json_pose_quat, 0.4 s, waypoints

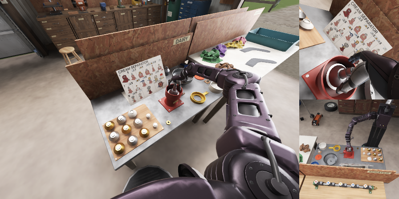R 583 -368 174, -7 -4 -100, 86 50 -9, 77, tips 13 -5 104, 20 83 105, 6 86 105, -8 34 55, -18 34 49. Base. Head -18 50. Camera 124 -27 679, 61 -20 -77, -31 -95 0
{"arm": {"position": [0.583, -0.368, 0.174], "rotation": [0.020, -0.498, -0.866, 0.037], "gripper": 0.077, "thumb": [0.013, -0.005, 0.104], "index": [0.020, 0.083, 0.105], "middle": [0.006, 0.086, 0.105], "ring": [-0.008, 0.034, 0.055], "little": [-0.018, 0.034, 0.049]}, "base": [0.000, 0.000, 0.000], "head": [-0.313, 0.874]}

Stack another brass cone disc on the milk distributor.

{"arm": {"position": [0.582, -0.367, 0.218], "rotation": [0.022, -0.496, -0.867, 0.037], "gripper": 0.080, "thumb": [0.013, -0.008, 0.104], "index": [0.020, 0.086, 0.105], "middle": [0.005, 0.086, 0.105]}}
